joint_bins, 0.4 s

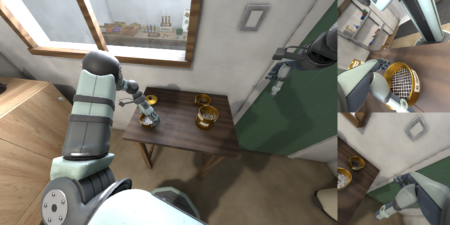R joints 161 13 33 87 43 -35 -18, 551 -156 329, 0 0 -100, 100 0 0, 81, tips 13 -10 103, 18 89 104, 3 90 105, -11 90 102. L joints 125 16 -31 88 -68 -47 -91, 435 298 31, 0 0 -100, 26 97 0, 81, tips 13 26 94, 18 -104 94, 3 -105 96, -10 -106 92. Torso joints 628. Camera 125 32 557, 59 26 -77, 40 -92 0

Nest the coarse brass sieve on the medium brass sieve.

128 128 128 128 128 128 128 255 128 128 128 128 128 128 128 128 128 128 128 128 124 130 127 126 129 130 125 255 128 125 130 128 130 130 128 132 131 128 132 131 128
